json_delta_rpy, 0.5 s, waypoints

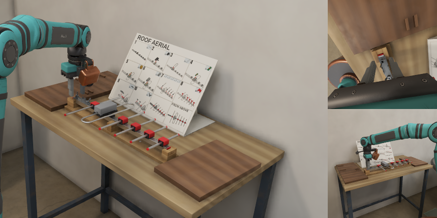R 321 638 74, -1 0 -100, 86 50 -1, 38. Camera 337 -895 731, 19 89 -42, 98 -18 8

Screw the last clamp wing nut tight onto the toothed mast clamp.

{"arm": {"position": {"x": 0.6, "y": -0.2, "z": 0.1}, "rotation": {"roll": 0.2, "pitch": -0.2, "yaw": 68.8}}}
